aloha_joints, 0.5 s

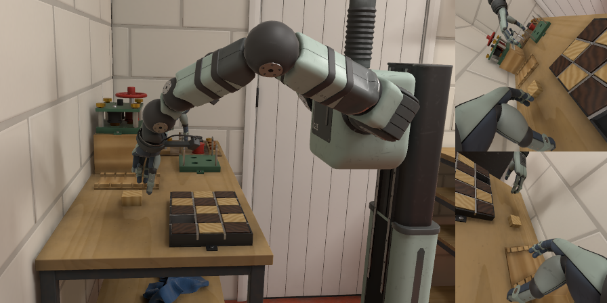R joints 145 66 36 111 43 -12 -79, 488 -303 137, 0 0 -100, 82 57 0, 70, tips 12 -2 105, 20 81 105, 6 80 106, -9 33 55. L joints 117 23 48 90 18 -20 -86, 555 38 96, 13 1 -99, -26 97 -2, 70, tips 12 2 104, 20 -81 106, 6 -81 106, -9 -33 55. Torso joints 717. Base. Camera 489 1058 404, -12 -97 -22, -99 11 3
[2.050, 0.407, 0.841, 1.579, 0.310, -0.344, -1.506, 0.87, 0.012, 0.002, 0.104, 0.020, -0.081, 0.106, 0.006, -0.081, 0.106, -0.009, -0.033, 0.055, 2.525, 1.157, 0.620, 1.934, 0.748, -0.216, -1.373, 0.87, 0.012, -0.002, 0.105, 0.020, 0.081, 0.105, 0.006, 0.080, 0.106, -0.009, 0.033, 0.055, 0.717, 0.000, 0.000, 0.000]

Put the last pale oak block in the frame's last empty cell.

[1.888, 0.020, 0.894, 1.097, 0.289, -0.547, -1.586, 0.87, 0.012, 0.002, 0.104, 0.020, -0.081, 0.106, 0.005, -0.081, 0.106, -0.009, -0.034, 0.054, 2.540, 1.146, 0.591, 1.739, 0.765, -0.408, -1.577, 0.87, 0.012, -0.002, 0.105, 0.020, 0.081, 0.105, 0.006, 0.080, 0.106, -0.009, 0.033, 0.055, 0.716, 0.000, 0.000, 0.000]
